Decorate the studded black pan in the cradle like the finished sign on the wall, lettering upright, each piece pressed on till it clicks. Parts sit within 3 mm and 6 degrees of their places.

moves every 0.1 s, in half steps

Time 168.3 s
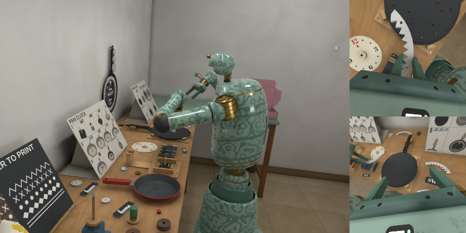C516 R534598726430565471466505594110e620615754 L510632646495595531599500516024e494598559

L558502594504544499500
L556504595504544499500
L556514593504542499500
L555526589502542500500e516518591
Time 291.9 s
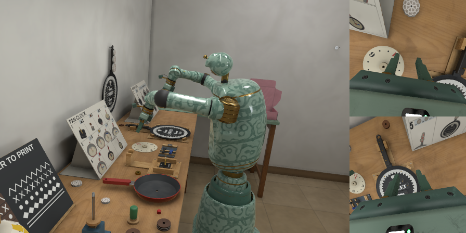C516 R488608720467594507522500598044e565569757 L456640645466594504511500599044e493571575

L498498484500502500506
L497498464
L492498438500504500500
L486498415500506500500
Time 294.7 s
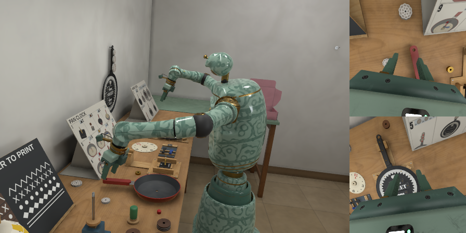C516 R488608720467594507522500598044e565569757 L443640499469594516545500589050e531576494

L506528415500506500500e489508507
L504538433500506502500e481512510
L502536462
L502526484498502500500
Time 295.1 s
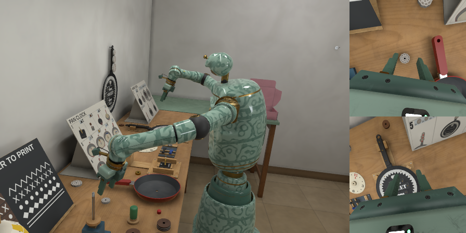C516 R488608720467594507522500598044e565569757 L444647484470594517549500587050e528579496

L502512498
hold
hold
hold
hold
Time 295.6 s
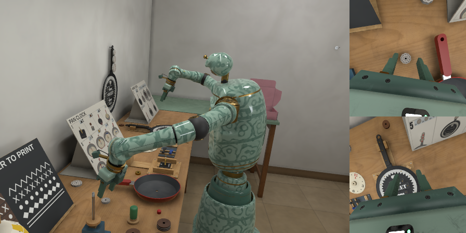C516 R488608720467594507522500598044e565569757 L444649484470594517549500587050e528580496

L500510498
L500520496500498500500
L502528496500496500500
L502532498
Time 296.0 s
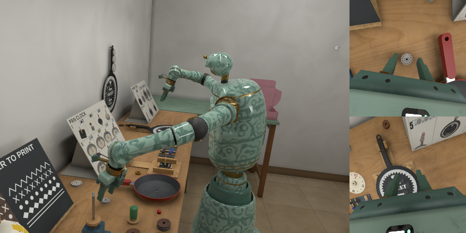C516 R488608720467594507522500598044e565569757 L444653483470594516548500588050e527582497

L500524500
L500514500
L502506500
hold
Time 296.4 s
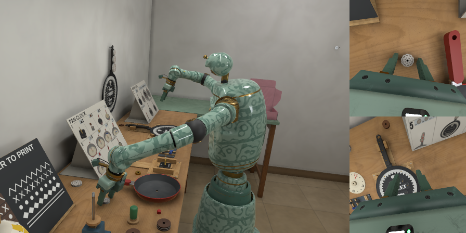C516 R488608720467594507522500598044e565569757 L444657483470594516547500588050e526583497

hold
L502500500500498500477
hold
hold
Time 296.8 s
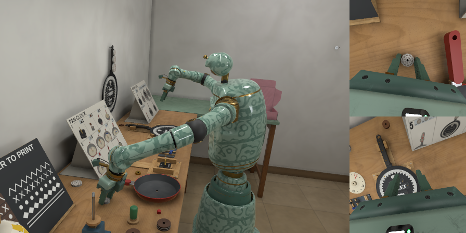C516 R488608720467594507522500598044e565569757 L444657483469594516547501588032e526583497

hold
L500498500
L500484500
L500466500
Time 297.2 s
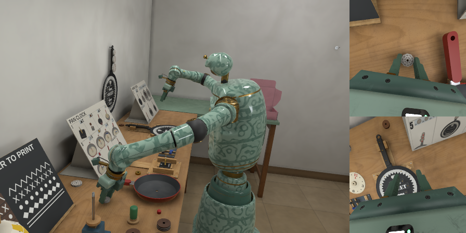C516 R488608720467594507522500598044e565569757 L444654483469594516547500588032e526583497

L500436500
L500412500
L502400502
L502396504
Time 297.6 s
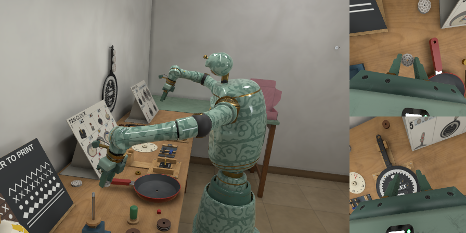C516 R488608720467594507522500598044e565569757 L444635484469594516547500588032e530576495

L500392504
L500394504
L501394506
Re498500500 L501394510e493456511
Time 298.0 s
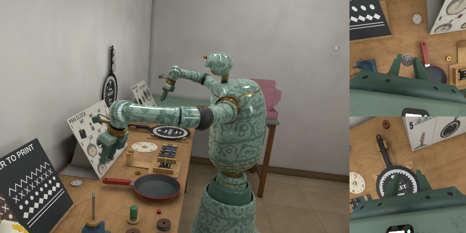C516 R488608720467594507522500598044e565569757 L444612485469594516547500588032e531569495

L501394512
L502394516
L503400528
L506410540
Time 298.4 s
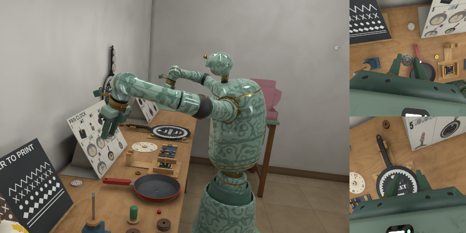C516 R488608720467594507522500598044e565569757 L445590490469594516547500588032e529559498

L510444557
L511478567
L507496554
L505500536
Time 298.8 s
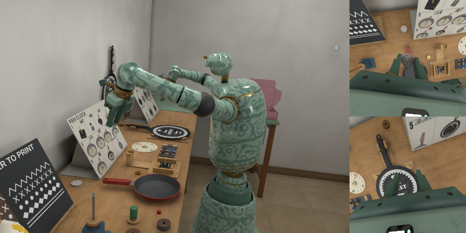C516 R488608720467594507522500598044e565569757 L446584502470594516547500588032e531557497

L504500518
hold
hold
hold
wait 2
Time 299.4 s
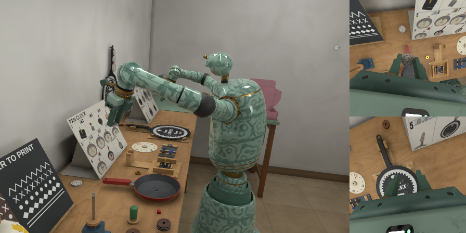C516 R488608720467594507522500598044e565569757 L447585503470594517547500588032e531557497

B503498494
B508495483
B513491472
B517488463
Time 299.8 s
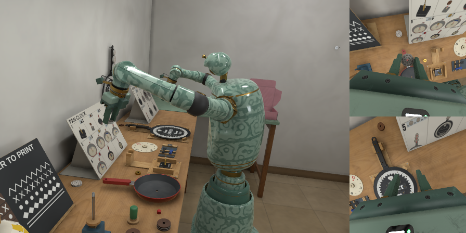C516 R490607727467594509526500597044e568569761 L439585513470594518551499586032e523557503

B519486457
B520485455
B519485457
B517487462
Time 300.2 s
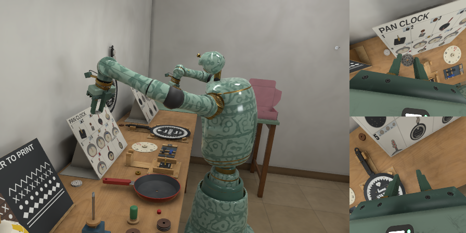C516 R498608749469594513539500592044e580569772 L418585544473594522562500578032e501557522

B514490469
B510494479
B504497491
hold
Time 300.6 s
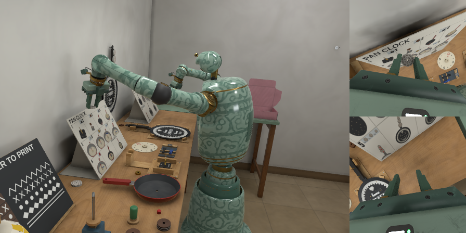C516 R503608760470594515545500589044e587569777 L410585560475594523567500574032e490557533

hold
hold
hold
hold
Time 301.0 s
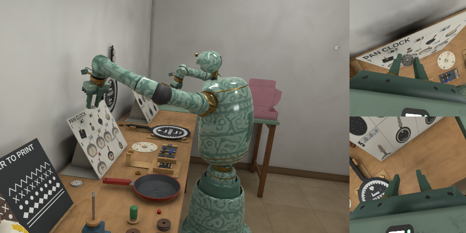C516 R503608760470594515545500589044e587569777 L410585560475594523567500574032e491557533

hold
L505504513500498500500
L507512531
L514520557500496500500
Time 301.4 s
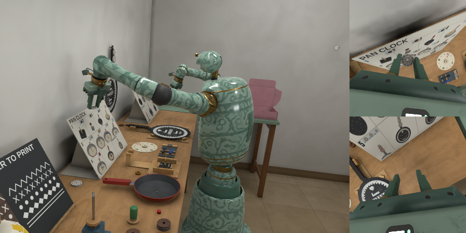C516 R503608759470594515545500589044e587569777 L411585562474594523566500575032e491558533

L519528578500492500500
L523532589500490500500
L526532595500492500500
L528532596502492499500
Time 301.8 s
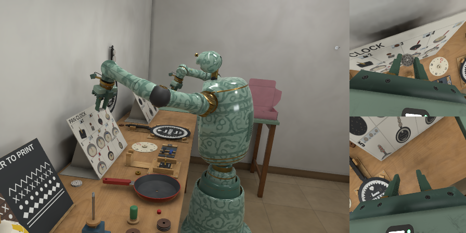C516 R503608759470594515545500589044e587569777 L415593582473594521561500579032e489560534

L531532597502492499500
L533532597501492502500
L532532595501492502500e475492532
L531530597502492499500
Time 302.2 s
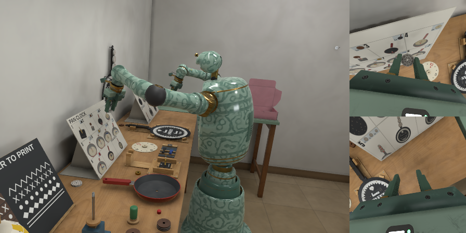C516 R503608759470594515545500589044e587569777 L422600603471594519556501583032e484560539

L531530597502492499500
L527534594500494500500
L526534595500494500500
L522534596500494500500
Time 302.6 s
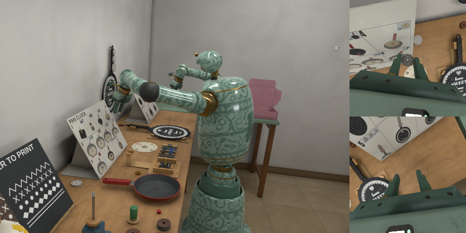C516 R503608759470594515545500589044e587569777 L428608625471594517551500586032e477559551

L520536597503494501500
L517538596503494501500
L513540595500496500500
L510540594500496500500
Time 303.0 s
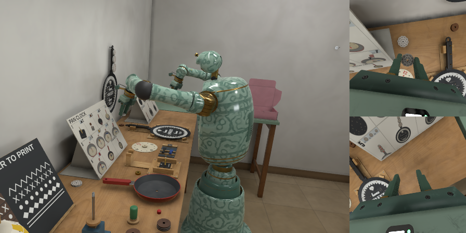C516 R503608759470594515545500589044e587569777 L431615644470594516548500588032e469561569

L508542595501496502500e483512589
L507542595503496501500
L507542595502496499500
L508540595
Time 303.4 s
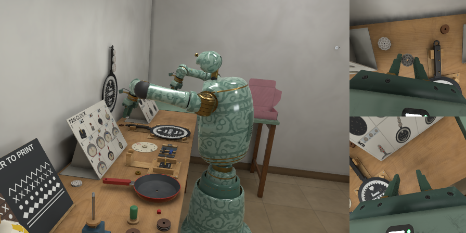C516 R503608759470594515545500589044e587569777 L433626668470594515545500589032e467566590

L508540595501498502500
L508540595501496502500
L510540594
L511538583
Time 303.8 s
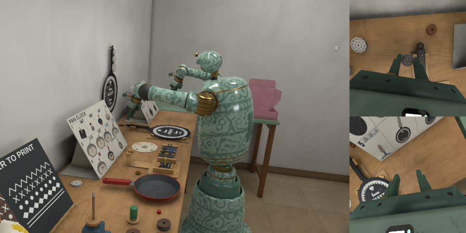C516 R503608760470594515545500589044e587569777 L435635689470594515543500590032e470573612

L510534569
L505528545
L502520523
L498510507
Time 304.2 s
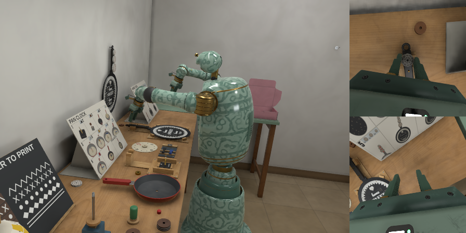C516 R503608760470594515545500589044e587569777 L436642700469594515543500590032e475578624

hold
hold
L502498499
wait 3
L500504500500500500490
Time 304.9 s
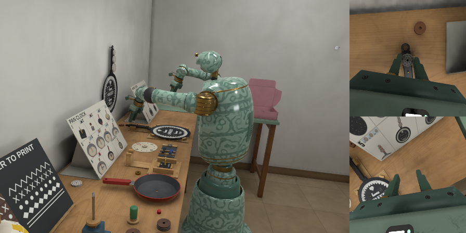C516 R503608760470594515545500589044e587569777 L436642700469594515543500590032e475579624

L497510499
L497512499
L500510500
L502508499
